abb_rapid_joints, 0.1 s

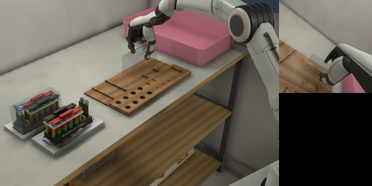R joints 8 48 57 11 50 -52, 876 -31 865, 2 1 -100, 95 31 2, 30, tips 22 30 176, 21 103 178, 9 61 96, -14 57 86, -30 57 77. Torso joints 393. Camera -343 787 1604, 70 -47 -54, -54 -84 4
MoveAbsJ [7.9,48.0,56.7,11.1,49.6,-52.1], vmax, fine, tool0;
g_MoveTo 30.2;
Set_thumb [21.7,30.4,176.3];
Set_index [21.3,102.7,178.0];
Set_middle [8.8,61.0,96.1];
Set_ring [-13.6,57.1,85.8];
Set_little [-30.2,57.5,77.1];
Set_torso [392.9];

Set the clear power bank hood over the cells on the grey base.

MoveAbsJ [7.9,48.0,56.6,11.0,49.7,-52.1], vmax, fine, tool0;
g_MoveTo 15.6;
Set_thumb [22.8,48.2,172.6];
Set_index [23.5,83.9,174.1];
Set_middle [8.8,61.1,91.9];
Set_ring [-14.1,58.2,81.8];
Set_little [-30.1,58.5,74.1];
